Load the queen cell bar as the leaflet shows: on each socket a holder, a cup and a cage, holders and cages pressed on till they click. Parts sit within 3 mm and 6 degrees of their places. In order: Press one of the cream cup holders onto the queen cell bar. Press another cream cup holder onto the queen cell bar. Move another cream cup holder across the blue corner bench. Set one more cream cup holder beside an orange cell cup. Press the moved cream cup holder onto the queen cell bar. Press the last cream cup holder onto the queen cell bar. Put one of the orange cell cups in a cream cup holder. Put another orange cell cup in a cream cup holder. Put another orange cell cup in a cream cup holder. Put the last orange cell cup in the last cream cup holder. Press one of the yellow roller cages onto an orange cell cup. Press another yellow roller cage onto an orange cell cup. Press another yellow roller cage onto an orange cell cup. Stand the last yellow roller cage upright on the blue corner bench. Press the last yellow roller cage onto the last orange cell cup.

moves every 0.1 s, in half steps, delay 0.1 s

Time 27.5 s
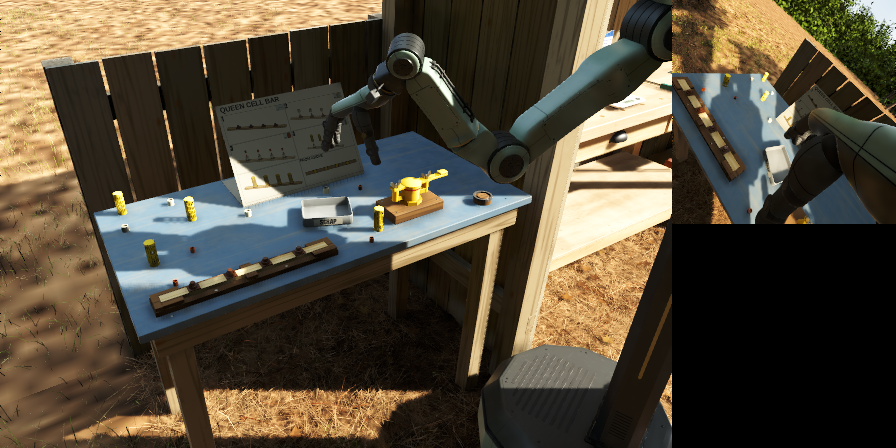C532 R506630535500600500421500562115t519487648i527625649m505626650r484626645e592634530

hold
R497502491499492496500
R492504480497478491500
R488508467497468489500
R487510457497466489500
R485510450497468489500
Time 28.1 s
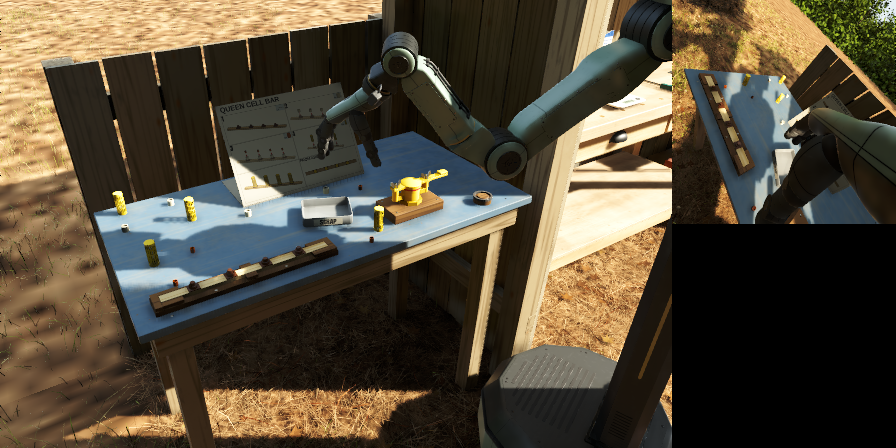C532 R504632529507600499412507547115t519487648i527625649m505626650r484626645e590632530

R488510447499468487500
R491512448499468487500
R492512449499468487500
R495514449500468489500
R497512448500468489500
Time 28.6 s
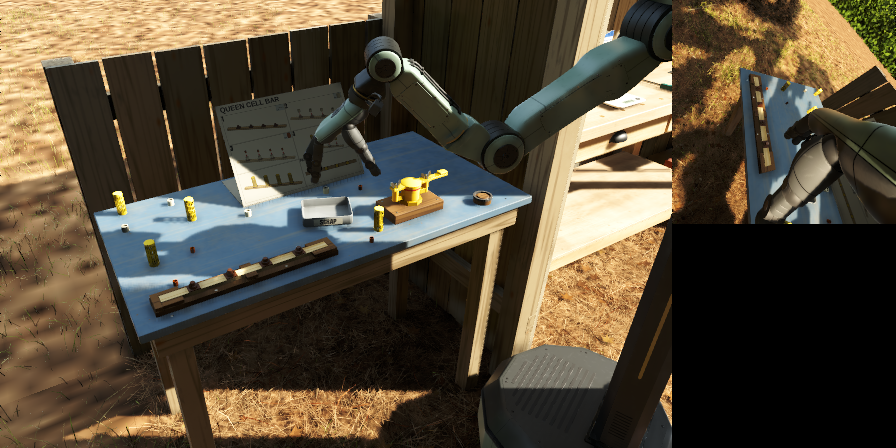C532 R502635515520598503403519518115t519487648i527625649m505626650r484626645e587626527

R501512446502468487500
R502512448503468489500
R505512448503468489500
R508512448504468490500
R509512449504468490500
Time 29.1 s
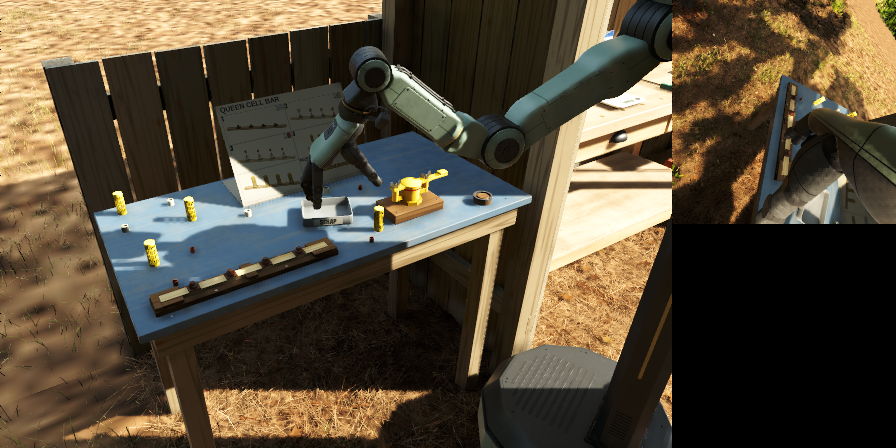C532 R503638501529595514406531488115t519487648i527625649m505626650r484626645e584620521

R512514446506466489500
R514512448507468490500
R518512449506468492500
R521512449507468493500
R523512449509468492500
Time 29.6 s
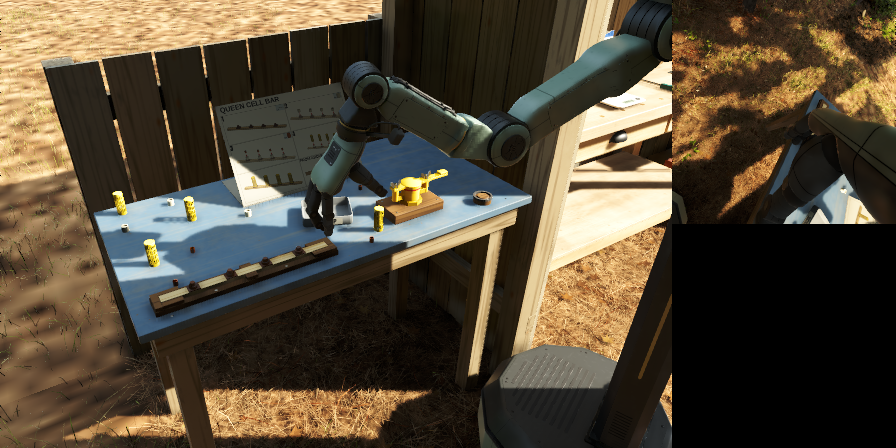C532 R506642487531590530417541462115t519487648i527625649m505626650r484626645e584615513

R520510458509470492500
R516508471507474493500
R510504482506480497500
R506502492504490499500
R503500497501496499500
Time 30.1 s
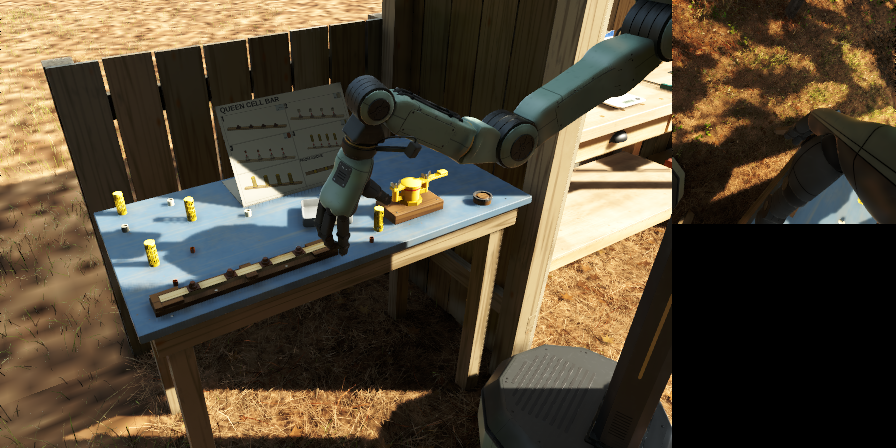C532 R511644478527585544431550447115t519487648i527625649m505626650r484626645e585612506

R501500499
hold
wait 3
B500500505
B499500514
B498500523
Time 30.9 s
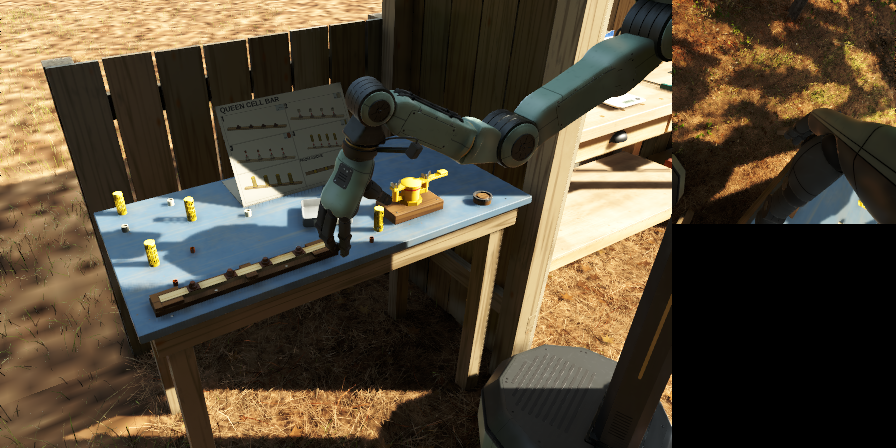C532 R511644478527585544432550446115t519487648i527625649m505626650r484626645e585612505

R501500496 B497500531
B497500539
R503498497 B497500546
B496500551
B495500557
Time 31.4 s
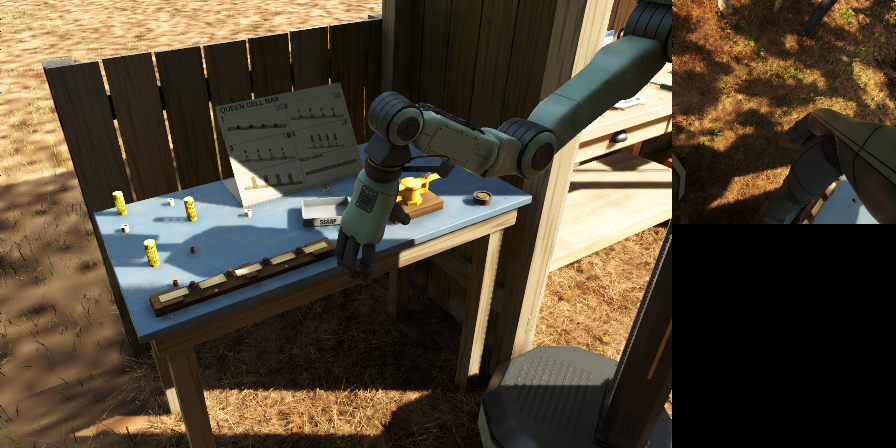C532 R521644454521585548440550438115t519487648i527625649m505626650r484626645e590611492

R501500499500498500500 B495500561
B495500563
B495500564
B495500565
B495500564
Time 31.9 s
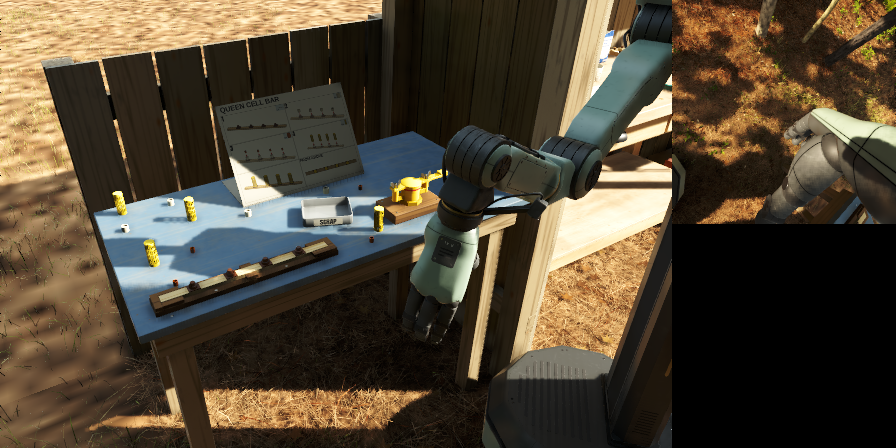C532 R546644417509585551456550425115t519487648i527625649m505626650r484626645e605611469

B495500561
B496500558
B496500553
B496500547
B496500540
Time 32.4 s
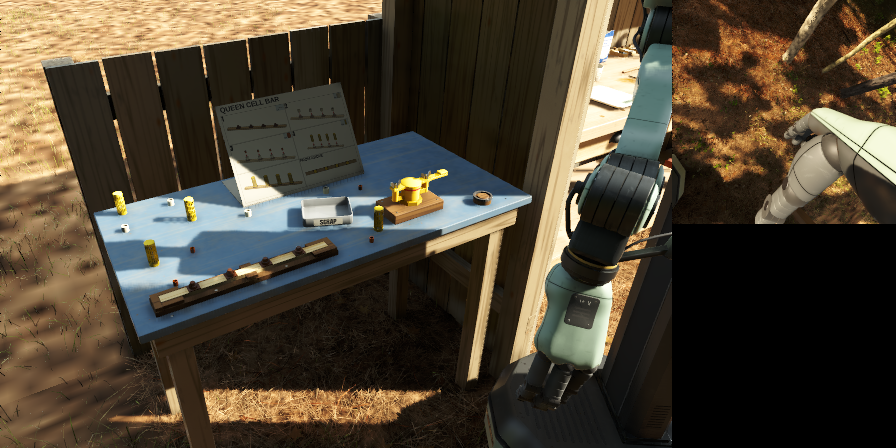C532 R578644387497585552475550417115t519487648i527625649m505626650r484626645e623611451

B497500533
R499500501 B498500525
R497500503 B499500516
R494500503500502500500 B500500507
hold
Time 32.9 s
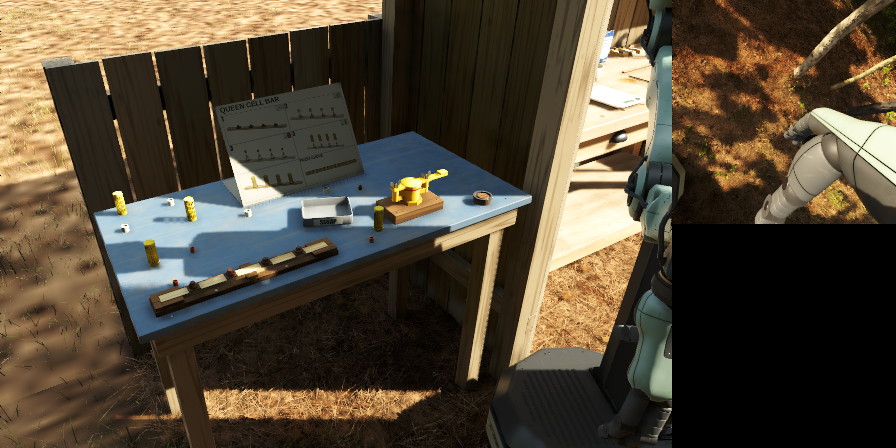C532 R596644375491585551484550415115t519487648i527625649m505626650r484626645e634612444

hold
hold
hold
B502500498
B508500488
